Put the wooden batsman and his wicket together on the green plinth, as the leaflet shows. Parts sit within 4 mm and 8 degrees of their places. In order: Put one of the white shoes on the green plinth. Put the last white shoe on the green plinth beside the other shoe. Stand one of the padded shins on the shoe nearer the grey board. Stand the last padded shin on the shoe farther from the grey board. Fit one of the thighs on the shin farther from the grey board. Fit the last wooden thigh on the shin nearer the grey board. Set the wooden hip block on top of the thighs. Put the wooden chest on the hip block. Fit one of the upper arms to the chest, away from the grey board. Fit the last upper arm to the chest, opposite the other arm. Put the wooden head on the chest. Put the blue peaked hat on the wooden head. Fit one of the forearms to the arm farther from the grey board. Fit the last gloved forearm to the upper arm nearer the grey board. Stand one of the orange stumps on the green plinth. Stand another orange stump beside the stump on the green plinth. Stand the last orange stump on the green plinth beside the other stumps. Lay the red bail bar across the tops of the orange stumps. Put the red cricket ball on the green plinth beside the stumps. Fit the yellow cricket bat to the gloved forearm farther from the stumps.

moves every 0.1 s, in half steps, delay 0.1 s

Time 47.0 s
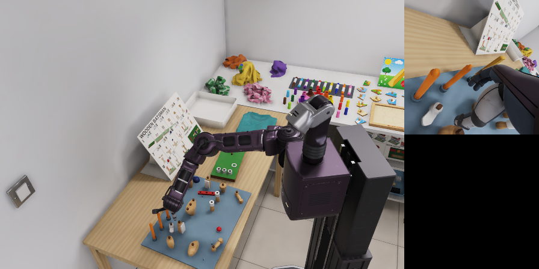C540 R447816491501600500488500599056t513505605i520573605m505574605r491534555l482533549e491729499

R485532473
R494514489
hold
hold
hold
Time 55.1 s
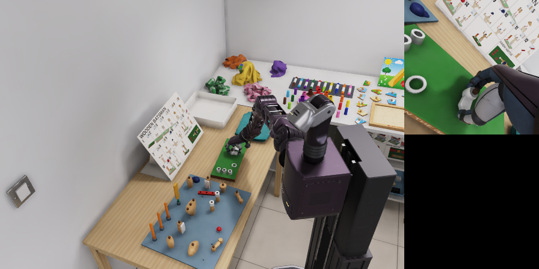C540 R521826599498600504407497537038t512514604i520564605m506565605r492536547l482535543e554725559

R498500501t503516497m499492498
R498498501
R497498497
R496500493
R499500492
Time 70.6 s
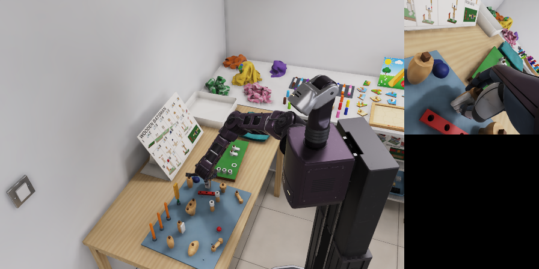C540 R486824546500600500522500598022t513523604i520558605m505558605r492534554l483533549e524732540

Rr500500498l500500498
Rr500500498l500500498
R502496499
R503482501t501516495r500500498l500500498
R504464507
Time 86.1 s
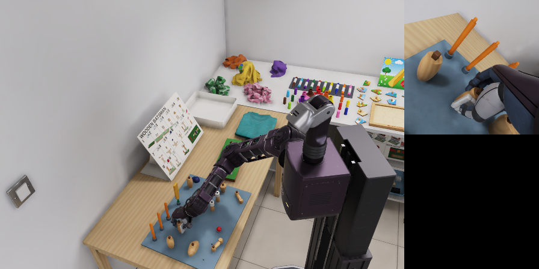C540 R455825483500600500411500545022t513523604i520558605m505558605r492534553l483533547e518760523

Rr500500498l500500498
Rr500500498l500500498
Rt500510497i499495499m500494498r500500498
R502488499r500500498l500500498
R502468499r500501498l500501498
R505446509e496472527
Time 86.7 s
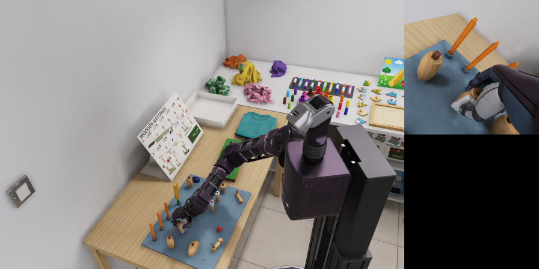C540 R455823483500600500411500545023t513522604i520558605m505558605r492534549l482533544e518759524

R514430523
R524422541t500512497r500501499l500501499
R534420558500498500500t500514497i499494499m500493498
R541424573t500515496i499493499m500492498e541436579
R547430584499496498500t500516495i499492498r499501499
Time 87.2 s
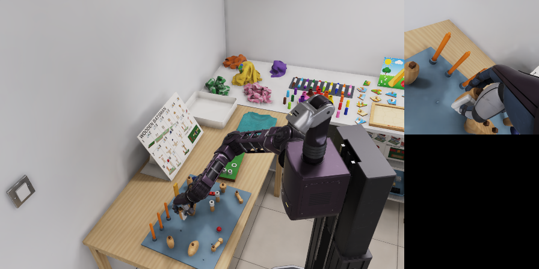C540 R460805493499600500410499544022t513523604i520558605m505558605r492535548l482535543e523748538

R550438589m500491497
R552446592
R552452594500498500500
R552456594
R553460596502496499500
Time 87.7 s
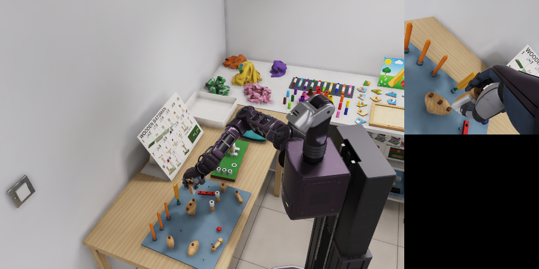C540 R472791516500600500409500542022t512523604i520557605m505558605r491536547l482535542e541728556

R553464596
R555470596500498500500
R555474598500498500500
R557478601
R555480602500498500500e563426494
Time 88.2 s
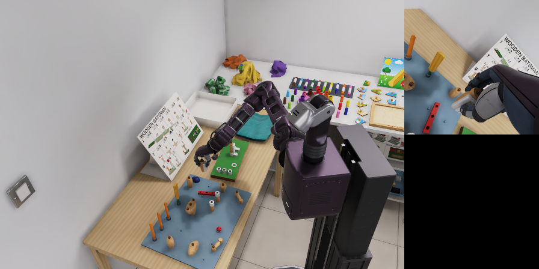C540 R486783541500600500408500540022t512523604i520557605m505558605r491536547l482535542e561704561

R554484600500498500500e556438490
R554490600500498500500e542448488
R556496599499498498500e530454488
R557500601499498498500e515462489
R554506600502496499500e501472491
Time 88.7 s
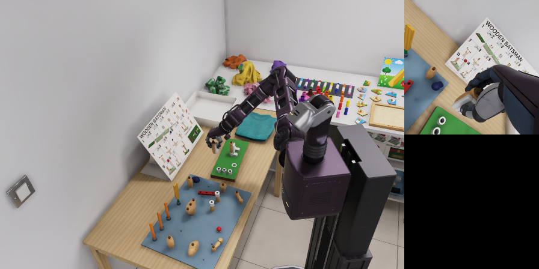C540 R500781567500600499408500538022t512523604i520557605m505558605r491536547l482535542e571691558

R554512600t502515496
R553520596
R553528596500498500500
R550540595
R548552589500498500500
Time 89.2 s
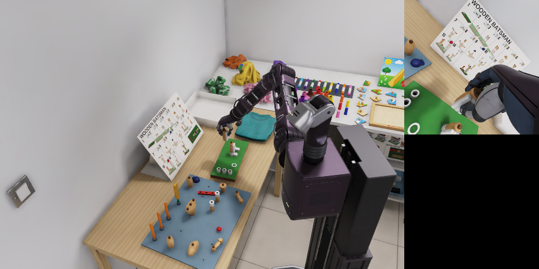C540 R512785591500600500407500536022t512523604i520557605m505558605r491536547l482535542e568690558

R543562579502498499500
R537568566502498499500
R527566550
R518558536
R511542520502500499500
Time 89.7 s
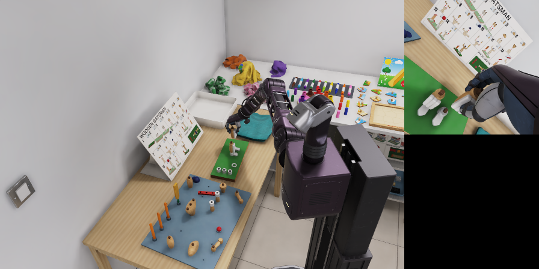C540 R523802611500600500406500534022t512523604i520557605m505558605r491536547l482535542e560712561

R504522507
hold
hold
hold
hold
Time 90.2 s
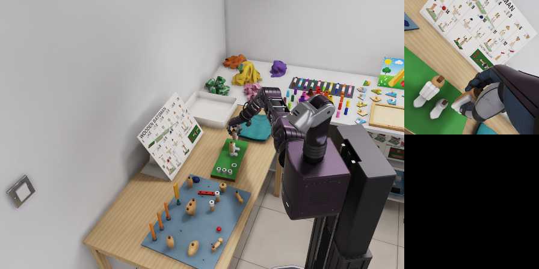C540 R524806613500600500406500534022t512523604i520557605m505558605r491536547l482535542e558716561

hold
R499498496
R496496495
hold
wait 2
R498506488501498504500
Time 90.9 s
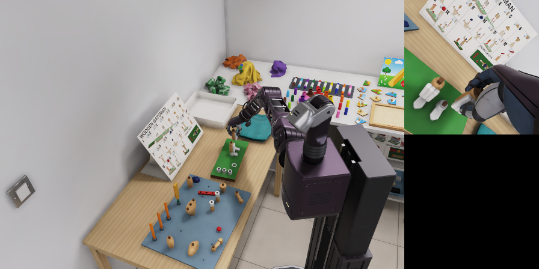C540 R523806613500600500406500534022t512523604i520557605m505558605r491536547l482535542e559716561

R497516478502498506500
R496524476503498508500
R498526482503498508500
R498522488
R500516494
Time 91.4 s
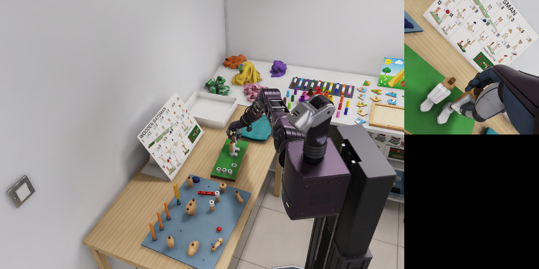C540 R523811609495600502406495533022t512523604i520557605m505558605r491536547l482535542e558719561

R499510496
R501508496
R501508497
R501508497
hold
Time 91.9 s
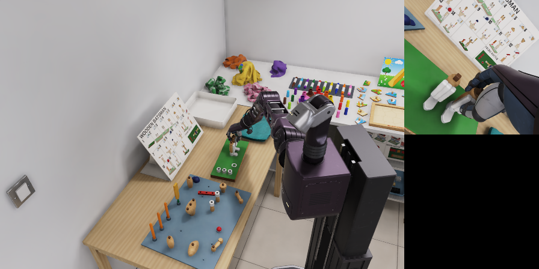C540 R523814609495600502406495533022t512523604i520557605m505558605r491536547l482535542e557722560

hold
hold
R499502496
R499506496
R499508498
R499506498t501512497i498494499m501493498
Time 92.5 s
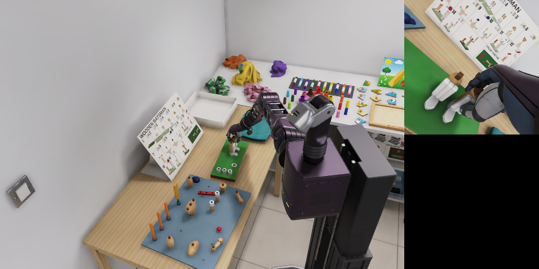C540 R523815609495600502406495533022t512523604i520557605m505558605r491536547l482535542e557723560

Rt500504499i499498499m500498499
Rt500499500i500501500m500501500
Rt500497500i501503500m499503500
Rt500495500i500505500m500505500
Rt500494500i500506500m500506500r500499504l500499503
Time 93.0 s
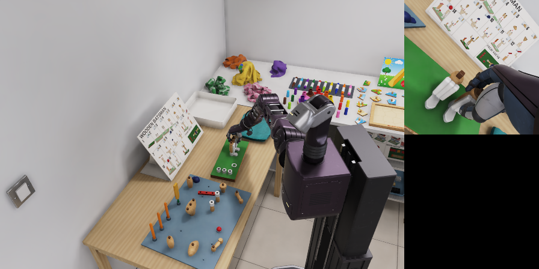C540 R523816609495600502406495533027t512520604i520559605m505560605r491536547l482535542e557724560

Ri500504500m501503500r500499503
Ri500501500r500498506l501498505
R499496498r500500503l500499502
R499478496r500500503
R499456496l500500501
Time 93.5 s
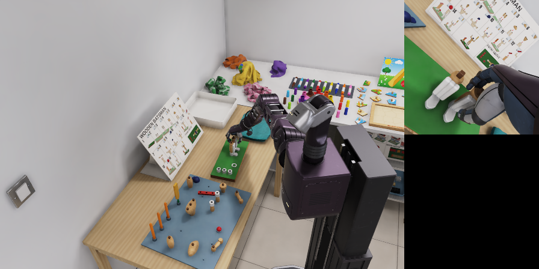C540 R523815609495600502406495533036t512515604i520563605m505564605r491534553l482533547e557722560

R496434493r500499503
R489424487t500497500i500503500m500503500r500500502
R465434463l501500501
R440452440499502498500m500502500r500500501l501500501
R422474425497504499500l500500501
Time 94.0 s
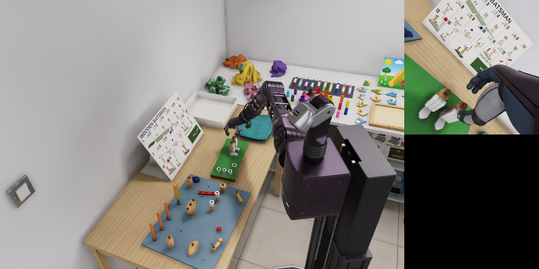C540 R518800605495600502406495533041t512513604i520566605m505567605r491534555l482533548e562705561

R419488421497504499500l500500501
R434498433499504498500l500500501
R448502445499504498500
R459504452
R456506451500502500500
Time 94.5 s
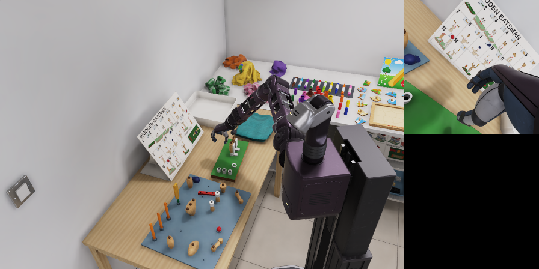C540 R502798589497600501407497537042t512512604i520566605m506567605r491534556l482533550e566707561

R440508440500504500500
R426512428499506498500
R416516418499506498500
R417518420499506498500
R417520420
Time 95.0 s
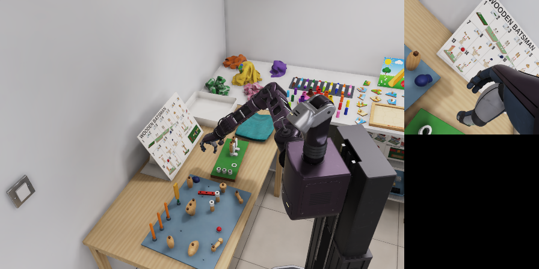C540 R485801573498600501409498540042t512512604i520566605m506567605r491534556l482533550e557715561

R421522421499504498500
R427524427499506498500
R434526435
R446526446500504500500
R461520458e449516479
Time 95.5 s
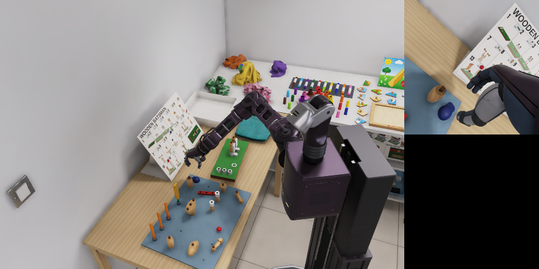C540 R467808555500600500410500544042t512512604i520566605m506567605r491534556l482533550e538722556

R480510477
R493502492
hold
hold
hold
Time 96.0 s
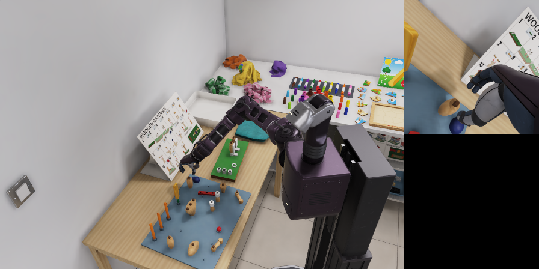C540 R463810551500600500411500545042t512512604i520566605m506567605r491534556l482533550e534723554

hold
hold
R502498499
hold
R502498499
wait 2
R501502497
R502516493
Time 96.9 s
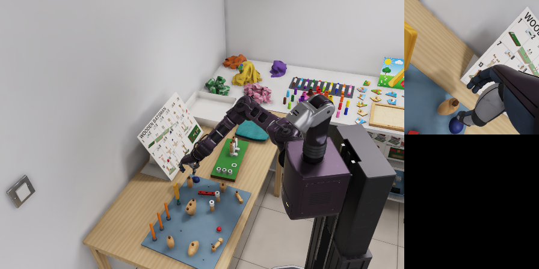C540 R463810551500600500411500545042t512512604i520566605m506567605r491534556l482533550e535723554

R502532487500502500500
R500540487
R499542492
R501538496
R503530497t501505500i500496500m500495500
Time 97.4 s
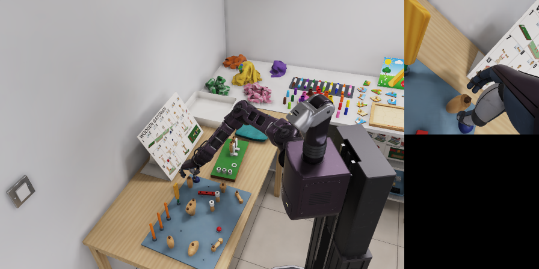C540 R463820549500600500411500546042t512512604i520566605m506567605r491534556l482533550e531729551

R501520497i500498500m500497499r500500499
R501512497i500496500m500496500
Rt500505500m500497500
Rt500499500i500500501m500500501
Rt500507499i500497500m500497499
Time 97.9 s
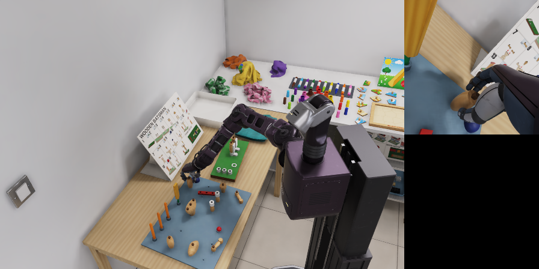C540 R463823549500600500411500546031t513518604i520562605m505562605r491534555l482533550e530730550

Rt500503500i500495500m500495500
R500500500i500494500
Rt500502501i500495500m500496501
R501500497t500498500i500494500m500501500
Rt500503499i500498499m500498499
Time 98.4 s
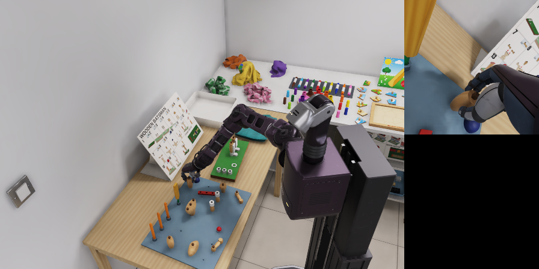C540 R463823549500600500411500546025t513519605i520557606m505557606r491534555l482533550e530731550

Rt501511498i499496499m500495498r500500499l501500499
Rt502518495i499494498m499492497r500500497l501500498
Rt501513497i499494498m500495498
Rt501513497i499493498m500493498l501500498
Ri499492498r500500498l501500498
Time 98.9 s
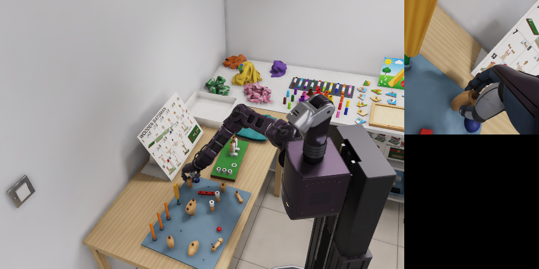C540 R463823549500600500411500546023t513521604i520556605m505556605r491534553l482533547e530731550

Rr500500498
Rt501514496r500500498l500500498
Rr500500498l500500498
R499496498t501515496r500500498
R502480499r500501498l500501498
R506458504m499492497r500501498
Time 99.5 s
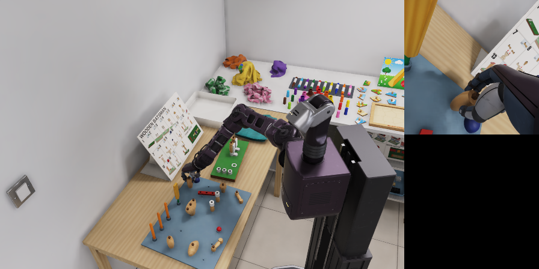C540 R463822549500600500411500546022t513521604i520556605m506556605r492534549l482533544e530730551

R519442519t502516496i499492498
R535434535r500501499l500501499
R553436552500498500500t502517495i498491498
R563442563500494500500t502518495m500491497r500501499
R570448572499494498500i498490497r500501499
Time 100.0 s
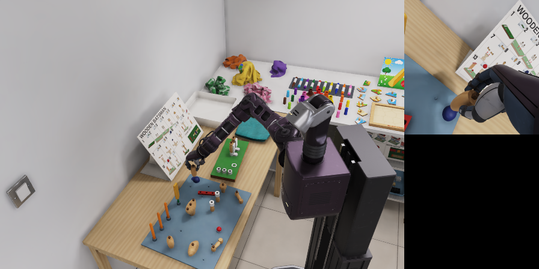C540 R472807560500600500410499544022t513521604i520556606m505556605r492535548l482535543e545720558

R573454573500494500500
R573460575500496500500
R576464576500496500500e577474504
R576466578497494499500e568476503
R576470576
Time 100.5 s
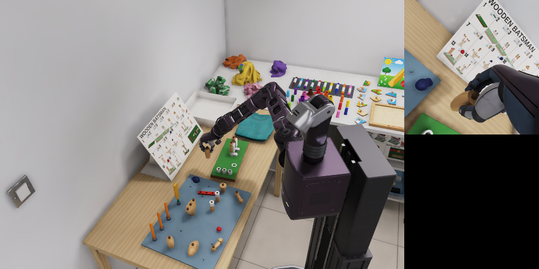C540 R491797579500600499408500540022t513521604i520556605m505555605r492536547l482535543e565712561

R574470579500494500500
R572474577e549494496
R573474579502496499500
R573480575500494500500
R574484572500492500500t500518495m500492497
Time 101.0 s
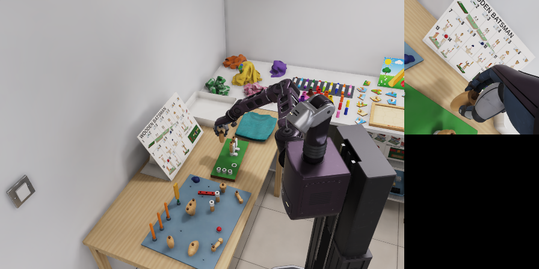C540 R510790600500600500407500537022t513521604i520556605m505555605r492536547l482535543e579712560

R566488565
R556492553502496499500
R542494543
R525496525
R509498508500500500500
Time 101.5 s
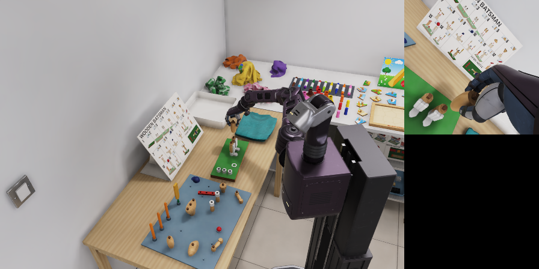C540 R523788614500600500406500534022t512521604i520556605m505555605r492536547l482535543e583719559

hold
hold
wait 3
R497498497
hold
R497498497
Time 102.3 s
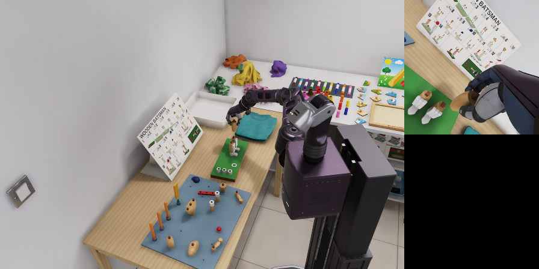C540 R523788614500600500406500534022t512521604i520556605m505555605r492536547l482535543e583719559

Rt502518495i499492498
hold
R499498496
R497502492
R494508483
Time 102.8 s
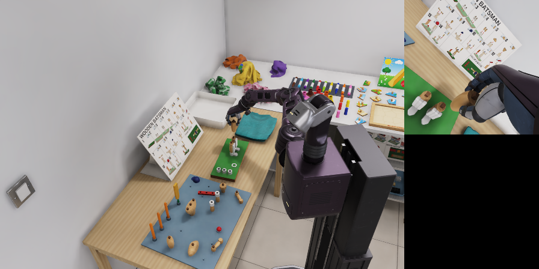C540 R522789613500600500406500534022t512521604i520556605m505555605r492536547l482535543e583719559

R492516477
R493522479503502501500
R495524485
R497518492
R499512496
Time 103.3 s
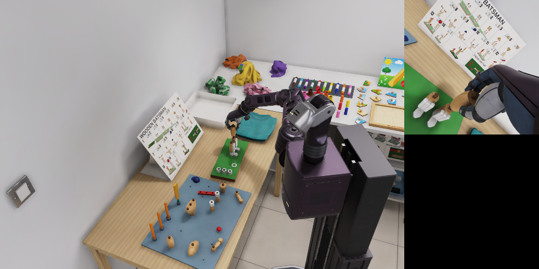C540 R521794610499600501406499535022t512521604i520556605m505555605r492536547l482535543e583720558

R499508498
R499508496
R499508496
R499506496
hold
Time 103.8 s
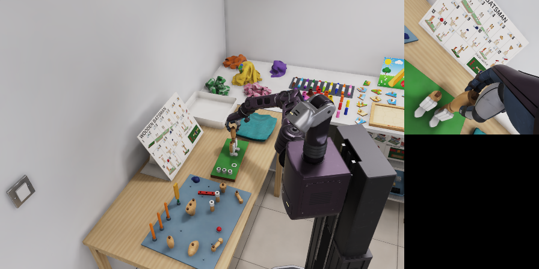C540 R521797610499600501406499535022t512521604i520556605m505555605r492536547l482535543e583722558

hold
hold
R499502498
R499506498
R499506496
R499506496t502514496i499493498m499494497
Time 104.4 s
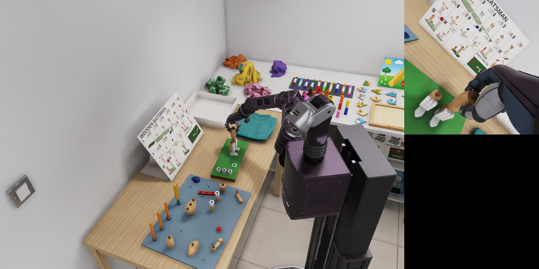C540 R521798610499600501406499535022t512521604i520556605m505555605r492536547l482535543e582723558

Rt501505499i500498499m500498499
Rt500499500i500501500m500501500
Rt500497500i500503500m501503500
Rt500495500i500505500m500505500
Rt500493500i500508500m500508500r500500503l500499503
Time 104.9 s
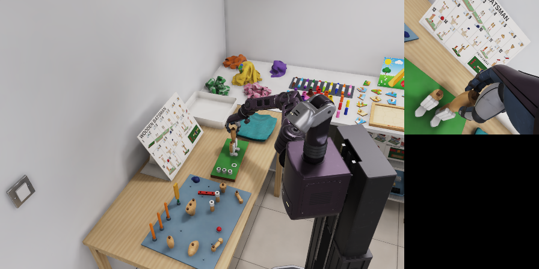C540 R522798610499600501406499535027t512518604i520558605m506558605r492536547l482535543e582723558

Rt500496500i500506500m500506500r500499503
Ri500503500m500503500r500498506l500498505
R499494496r500500503l500499502
R499478496t500501500r500500503
R498458494r500500502l501500501
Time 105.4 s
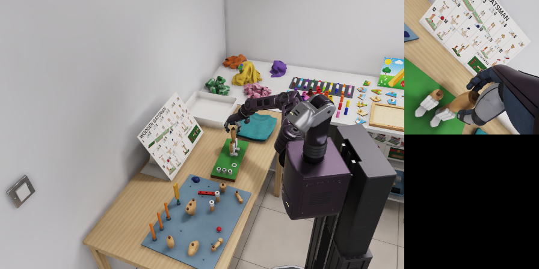C540 R521798610499600501406499535038t512514604i520565605m505564605r492535552l482533547e582722558

R488450477
R477456455t500498500i500502500m500502500r500500502
R460474429500496500500l500500501
R449492409500494500500m500502500r500500501l500500502
R445504402500492500500
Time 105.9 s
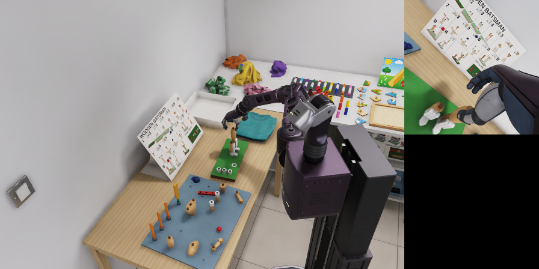C540 R516789600499600501406499533040t512513604i520566605m505566605r492534555l482533548e584710559

R447508404499492498500
R452508411499492498500e451462506
R457510415497492499500
R458508419498494501500
R457510413498494501500
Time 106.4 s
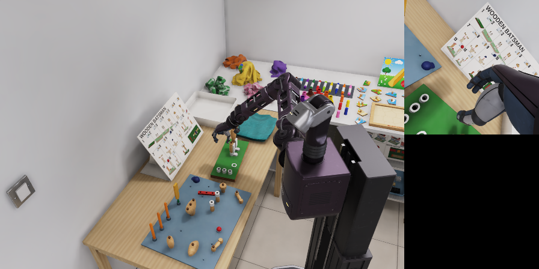C540 R504791578500600501404500527041t512513604i520566605m505567605r492534555l482533550e576704560

R449512403500492500500
R443514397500492500500
R441514397500492500500
R443514397500490500500
R445514396500490500500
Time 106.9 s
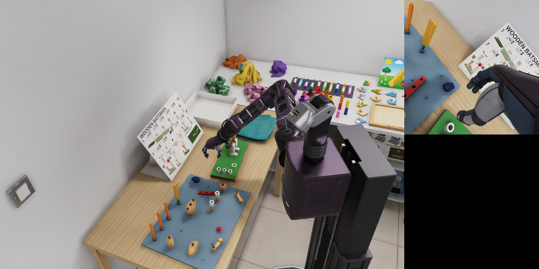C540 R491794554500600500402500520041t512513604i520566605m505567605r492534555l482533550e566713561

R445514396500492500500
R443514397500492500500
R443514397500490500500
R444516394500490500500
R445516396500490500500e401520469
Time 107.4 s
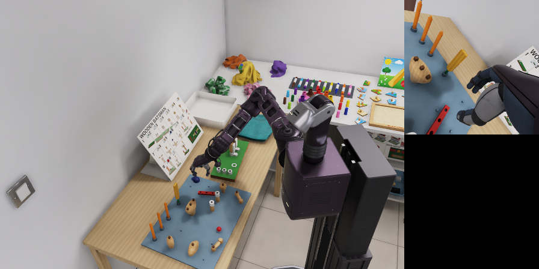C540 R477798528500600500401500512041t512513604i520566605m505567605r492534555l482533550e544718558

R445516396500492500500e401520461
R443514399500492500500e405518455
R445518396500492500500e409524448
R445518396500490500500e410522439
R445518396500490500500
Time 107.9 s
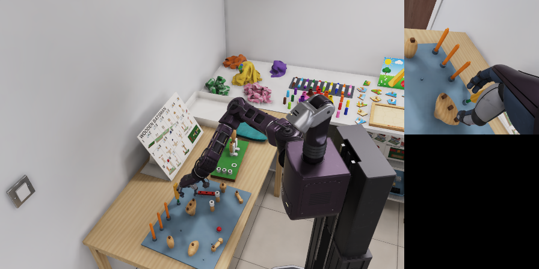C540 R462802502500600500400500505041t512513604i520566605m505567605r492534555l482533550e519724545

R445516396501490502500
R447518397498492501500
R448518401498492501500
R453520410500492500500e447522423
R460516423501494502500e455514428
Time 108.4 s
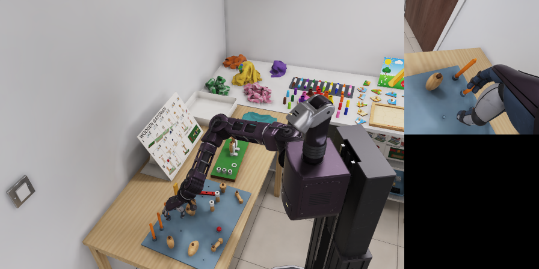C540 R449807477501600500400501497041t512513604i520566605m505567605r492534555l482533550e502730526

R470512440501496502500
R482508464
R495504485
hold
hold
